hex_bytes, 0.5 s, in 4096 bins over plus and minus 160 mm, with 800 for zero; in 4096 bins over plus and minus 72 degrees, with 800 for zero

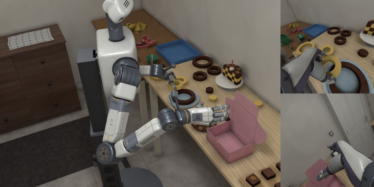R 240 858 1059, 61 28 74, 79 -20 -57, 96, tips 15 -12 123, 21 106 124, 4 106 125, -13 107 122, -28 104 102. L 127 1180 1718, 47 88 -5, -13 2 -99, 59, tips 15 3 125, 15 -98 126, 7 -44 64, -10 -41 57, -22 -41 52. Base. Camera 1271, -5 59 81, 100 9 0

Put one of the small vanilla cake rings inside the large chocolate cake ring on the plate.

800800800800800800000800800800800800800800800800800800800800800800978A4C9F98008008008E08008008008008008008007F37F77FA7F57F2800800800800800800
